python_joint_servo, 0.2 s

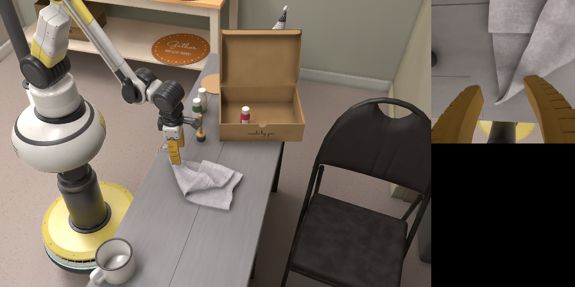R joints 56 30 144 5 91 -22, 321 -390 56, 7 6 -100, -56 -82 -9, 58. Torso joints 101. Camera -33 -1304 1054, 34 63 -70, 88 -48 0
arm.servo_j([0.979, 0.519, 2.513, 0.093, 1.581, -0.378])
arm.gripper.move(0.058)
torso.move(0.101)

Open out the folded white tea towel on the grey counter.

arm.servo_j([0.963, 0.558, 2.445, 0.072, 1.554, -0.620])
